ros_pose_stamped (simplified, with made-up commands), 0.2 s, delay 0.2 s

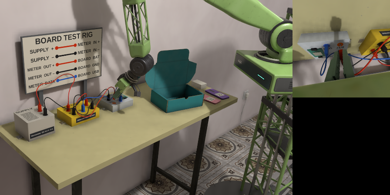R 748 -157 865, 44 -35 -83, 62 78 0, 10. Base. Camera 879 1272 1502, -18 -90 -40, -98 16 8
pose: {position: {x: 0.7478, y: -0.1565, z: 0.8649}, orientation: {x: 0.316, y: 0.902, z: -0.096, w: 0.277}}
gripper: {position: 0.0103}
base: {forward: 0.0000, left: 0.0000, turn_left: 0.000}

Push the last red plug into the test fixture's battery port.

pose: {position: {x: 0.7485, y: -0.1558, z: 0.8617}, orientation: {x: 0.316, y: 0.901, z: -0.098, w: 0.281}}
gripper: {position: 0.0003}
base: {forward: 0.0001, left: 0.0001, turn_left: 0.000}
